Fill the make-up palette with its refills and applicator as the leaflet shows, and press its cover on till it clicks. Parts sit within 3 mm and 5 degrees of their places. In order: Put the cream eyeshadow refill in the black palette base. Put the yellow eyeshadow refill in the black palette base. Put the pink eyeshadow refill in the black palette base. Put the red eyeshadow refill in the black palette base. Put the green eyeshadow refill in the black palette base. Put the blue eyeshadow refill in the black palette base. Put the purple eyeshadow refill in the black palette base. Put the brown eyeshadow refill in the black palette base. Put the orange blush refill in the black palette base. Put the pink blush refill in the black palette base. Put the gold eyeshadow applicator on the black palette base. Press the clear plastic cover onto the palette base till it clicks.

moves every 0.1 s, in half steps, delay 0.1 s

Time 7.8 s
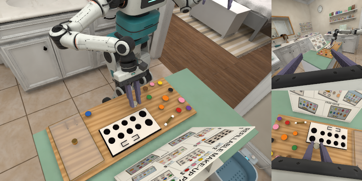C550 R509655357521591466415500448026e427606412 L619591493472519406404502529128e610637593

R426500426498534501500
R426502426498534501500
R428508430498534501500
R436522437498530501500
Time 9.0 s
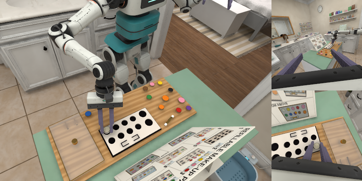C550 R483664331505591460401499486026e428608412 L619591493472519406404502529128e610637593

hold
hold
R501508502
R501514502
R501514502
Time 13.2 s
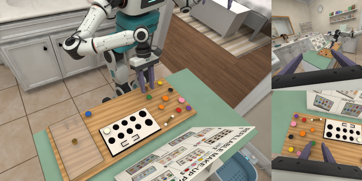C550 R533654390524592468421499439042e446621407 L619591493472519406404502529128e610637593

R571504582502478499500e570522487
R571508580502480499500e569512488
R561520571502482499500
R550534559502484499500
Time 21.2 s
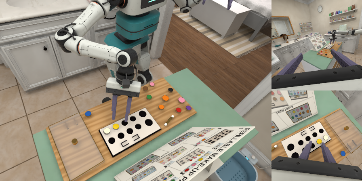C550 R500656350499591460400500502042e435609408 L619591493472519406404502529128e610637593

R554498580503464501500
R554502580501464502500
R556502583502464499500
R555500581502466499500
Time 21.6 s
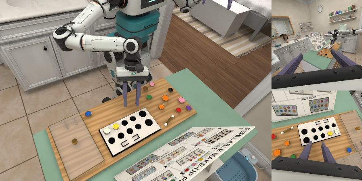C550 R512656367510592461403500475042e434609409 L619591493472519406404502529128e610637593

R555500581502466499500
R557502581502464499500
R554502580503464501500
R554500580503464501500
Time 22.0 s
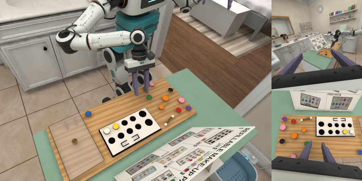C550 R523656383518592465411499454042e438612408 L619591493472519406404502529128e610637593

R557502581502464499500
R554506580500466500500
R551514573500468500500
R544524565502472499500
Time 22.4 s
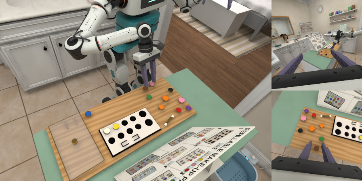C550 R536658402527592471428499430042e447619406 L619591493472519406404502529128e610637593

R531532545502480499500
R514536522
R504526507500496500500
hold
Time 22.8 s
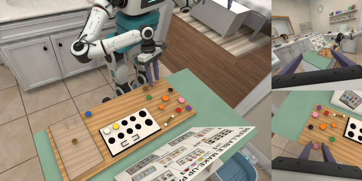C550 R539664406529592474433500426042e449623407 L619591493472519406404502529128e610637593

hold
hold
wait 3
R502512499
R502524499
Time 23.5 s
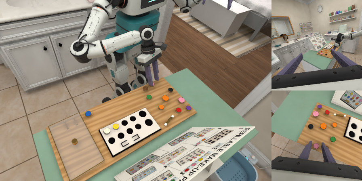C550 R539664406529592474433500425042e448623407 L619591493472519406404502529128e610637593

R500526500
R500522500
R500514500
hold
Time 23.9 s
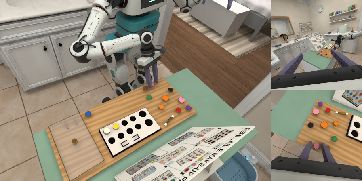C550 R539670406529592474433500425042e447624408 L619591493472519406404502529128e610637593

hold
R500500500500500500460
R500500500500500500460
R500500500500500500460
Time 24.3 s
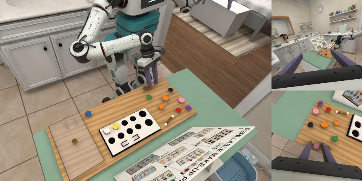C550 R539670406529592474433500425030e447624408 L619591493472519406404502529128e610637593

R500500500500500500470
R500496500
R499476498
R496454493500502500500
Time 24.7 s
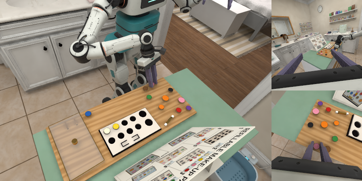C550 R539668406529592474433500425026e448623408 L619591493472519406404502529128e610637593

R484442470500504500500
R470442448500506500500
R459460429500508500500
R453480416500510500500
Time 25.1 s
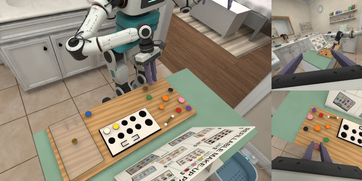C550 R533656396528592472430500428026e442616407 L619591493472519406404502529128e610637593

R448494412500512500500
R448498412500512500500
R450500411500510500500
R450500411498510501500
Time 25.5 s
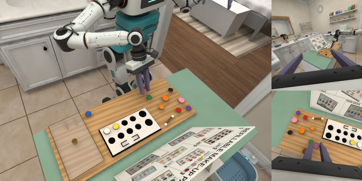C550 R522656376526592471424501434026e432608410 L619591493472519406404502529128e610637593

R448500412498510501500
R449500414498512501500
R451502413499512498500
R451506413497510499500
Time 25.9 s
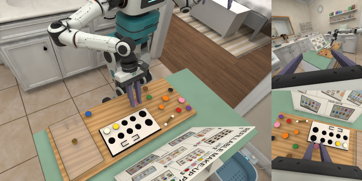C550 R511656357523592469419500441026e428604411 L619591493472519406404502529128e610637593

R455518424498508501500
R464528438498508501500
R479536461
R491534484
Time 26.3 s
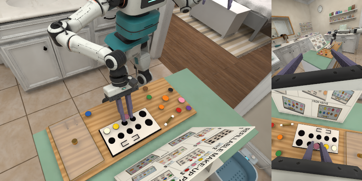C550 R503662343522592467416500445026e429605411 L619591493472519406404502529128e610637593

R496520497500502500500
R500506500
R500500500
hold
hold
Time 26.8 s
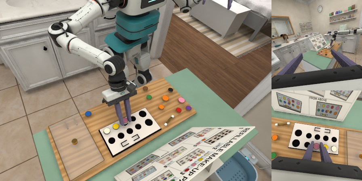C550 R503664343521592467416500446026e429606411 L619591493472519406404502529128e610637593

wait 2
R500506500
R503510501
R503512501
R500512500
R498514501
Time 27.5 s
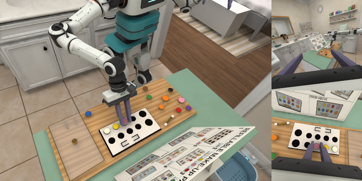C550 R503666343521592467416500446026e429606411 L619591493472519406404502529128e610637593

R500514500
R500508500
hold
hold
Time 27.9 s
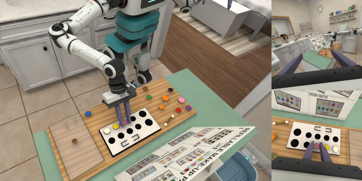C550 R503668343522592467416500446026e429607411 L619591493472519406404502529128e610637593

R500504500501500502510
R500504500501500502507
hold
hold
hold
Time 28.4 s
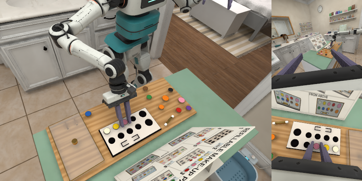C550 R503668343521592467416500446033e429607411 L619591493472519406404502529128e610637593

hold
R504490503
R509466504
R530450509499498498509
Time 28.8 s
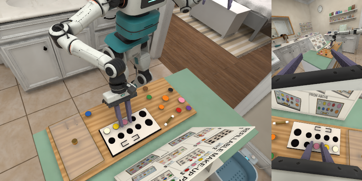C550 R504665344521592467416500446033e430606411 L619591493472519406404502529128e610637593

R563452520499496498500
R588466528
R599484531500498500500
R602496533499496498500
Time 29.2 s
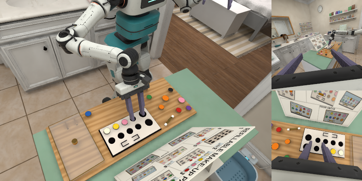C550 R521657349522592467417500444042e441613406 L619591493472519406404502529128e610637593

R602500533497496499500
R602500533497496499500
R604500533499496498500
R602500533499496498500
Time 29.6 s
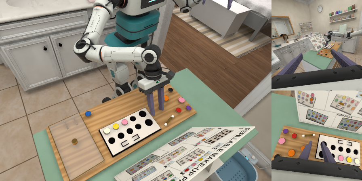C550 R543657356524591467419500441042e459618402 L619591493472519406404502529128e610637593

R602500533499496498500
R599506531499496498500
R589516529500496500500
R567526523
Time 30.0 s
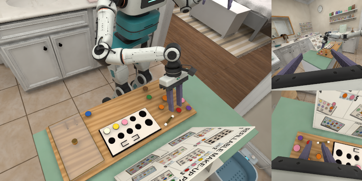C550 R564659363525591468421500439042e478621402 L619591493472519406404502529128e610637593

R539532513497498499500
R516528505
hold
R500504500
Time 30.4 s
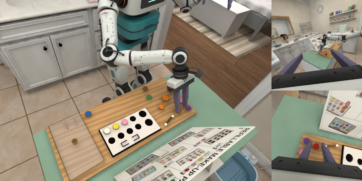C550 R570664365525591467421499438042e482623404 L619591493472519406404502529128e610637593

hold
hold
hold
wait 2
R500512500
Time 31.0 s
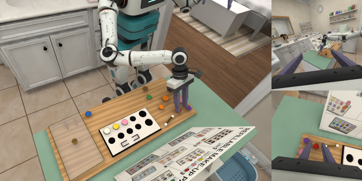C550 R570664365526591467421500438042e482623404 L619591493472519406404502529128e610637593

R500524500
R498526501
R498520501
R500510500
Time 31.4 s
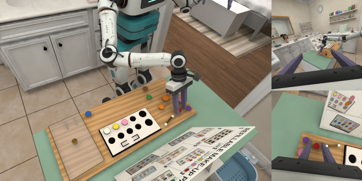C550 R569669365525591467421500438042e481625404 L619591493472519406404502529128e610637593

R500504500
hold
R500500500500500500460
R500500500500500500460
R500500500500500500460
hold
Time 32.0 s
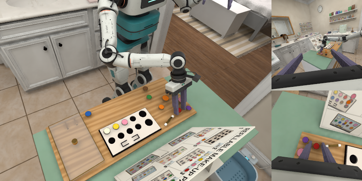C550 R569670365525591467421500438029e481625405 L619591493472519406404502529128e610637593

R500500500500500500470
hold
R500496500
R496472500
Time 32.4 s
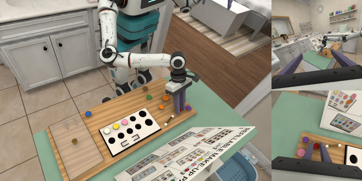C550 R569669365525591467421500438026e481625405 L619591493472519406404502529128e610637593

R486448496
R457442487502502499500
R425450479502504499500
R402470474500504500500
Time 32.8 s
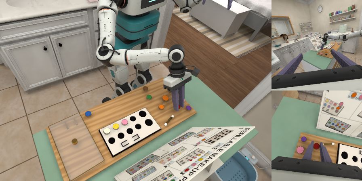C550 R560658363526591466420500440026e473620402 L619591493472519406404502529128e610637593

R393488471501504502500
R393498471501504502500
R393500471500506500500
R393502469500506500500
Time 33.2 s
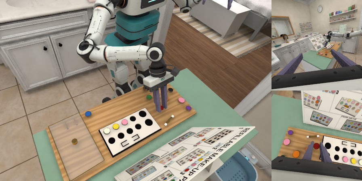C550 R537657356524591465418500442026e452617403 L619591493472519406404502529128e610637593

R395504470
R401512472501504502500
R412522477
R443532483
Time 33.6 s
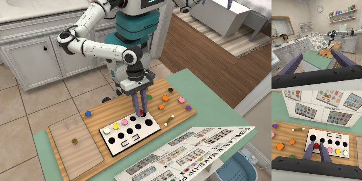C550 R514660350523591465417500445026e434609409 L619591493472519406404502529128e610637593

R473534492500502500500
R490524499
hold
hold
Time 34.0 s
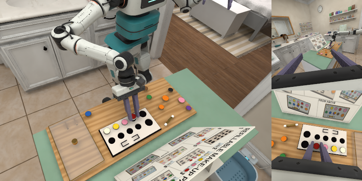C550 R512664349523591465416500446026e431608410 L619591493472519406404502529128e610637593

hold
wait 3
R502506499
R504512500
R503514501
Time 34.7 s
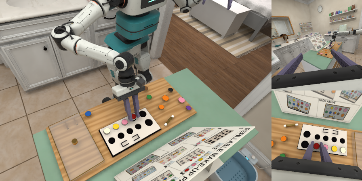C550 R512665349523591465416500445026e432609410 L619591493472519406404502529128e610637593

R500512500
R500512500
R500512500
hold
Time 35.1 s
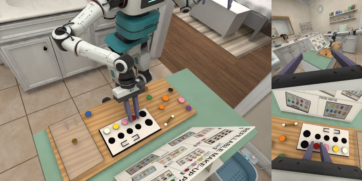C550 R512668349523591465416500446026e432610410 L619591493472519406404502529128e610637593

hold
hold
R500502500
hold
hold
hold
R500500500
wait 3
R500500500500500500510
R500500500500500500507
hold
hold
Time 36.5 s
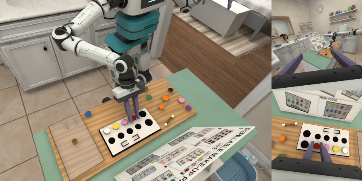C550 R512668349523591465416500445036e432609410 L619591493472519406404502529128e610637593

R501496502
R507476508
R514460522500502500509
R532462551500504500500
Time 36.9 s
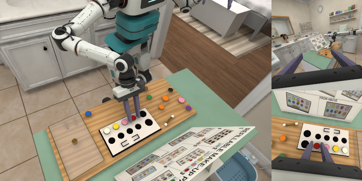C550 R514663352523591465416500446033e432609410 L619591493472519406404502529128e610637593

R549476578500506500500
R557490589500508500500
R558498591501508502500
R554504587503506501500
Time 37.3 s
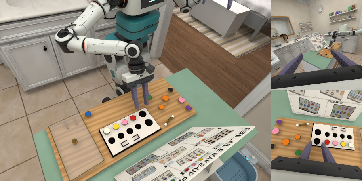C550 R525660370520591463413499450042e439614408 L619591493472519406404502529128e610637593

R548512576502504499500
R533522553500504500500
R518524529
R507516512
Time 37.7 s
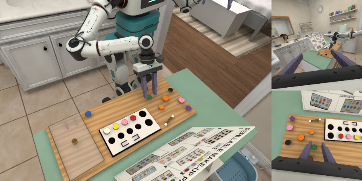C550 R532663382519591463412500453042e447620407 L619591493472519406404502529128e610637593

R502506504
hold
hold
hold
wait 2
